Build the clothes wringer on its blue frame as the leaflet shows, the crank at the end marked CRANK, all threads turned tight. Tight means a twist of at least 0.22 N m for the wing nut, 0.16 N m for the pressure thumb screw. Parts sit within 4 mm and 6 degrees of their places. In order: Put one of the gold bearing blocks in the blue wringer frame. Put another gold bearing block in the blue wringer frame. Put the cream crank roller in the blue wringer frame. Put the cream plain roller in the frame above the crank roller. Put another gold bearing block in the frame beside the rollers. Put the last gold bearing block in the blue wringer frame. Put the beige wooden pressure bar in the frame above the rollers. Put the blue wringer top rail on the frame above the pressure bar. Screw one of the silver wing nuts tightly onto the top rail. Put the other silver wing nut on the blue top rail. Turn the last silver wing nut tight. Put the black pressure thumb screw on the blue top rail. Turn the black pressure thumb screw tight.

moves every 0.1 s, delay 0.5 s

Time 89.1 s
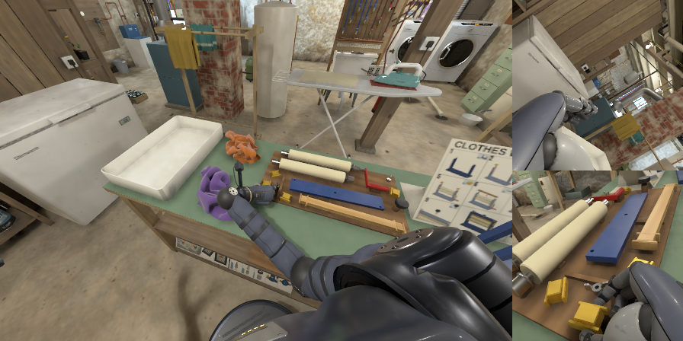C546 R511642364513564576599499484015t515525624i516568625m506544570r490541562l479540556e535633279 L385574275536483592593503464096t515512623i521394624m504394625r487393622l472396602e439630177 E474546

Rm500500497l500501498
Rt500512497m500500497r500501498l500501498
Ri502488497m500501498r500501498
Rt501513497l500501499
R500498500i502487497r499501499
R500489500r499501499
R500477501t501514496i502486496
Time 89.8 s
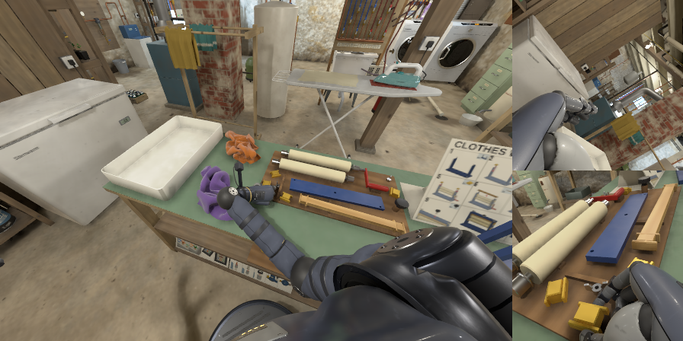C546 R511641364513564576599499484015t515525624i515567625m506544564r490541557l478541552e535633279 L385574275536483592593503464096t515512623i521394624m504394625r487393622l472396602e439630177 E474546

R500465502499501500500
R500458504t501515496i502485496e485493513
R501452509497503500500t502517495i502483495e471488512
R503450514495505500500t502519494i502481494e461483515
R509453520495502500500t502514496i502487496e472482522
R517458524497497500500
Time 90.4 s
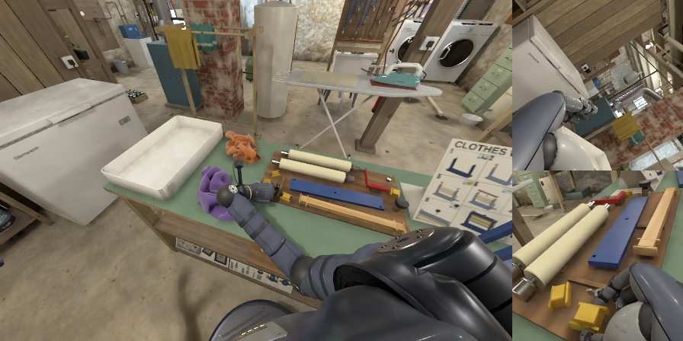C546 R511635364513564575599499484015t515526624i515567625m506545563r490543556l478542551e533632282 L385574275536483592593503464096t515512623i521394624m504394625r487393622l472396602e439630177 E474546

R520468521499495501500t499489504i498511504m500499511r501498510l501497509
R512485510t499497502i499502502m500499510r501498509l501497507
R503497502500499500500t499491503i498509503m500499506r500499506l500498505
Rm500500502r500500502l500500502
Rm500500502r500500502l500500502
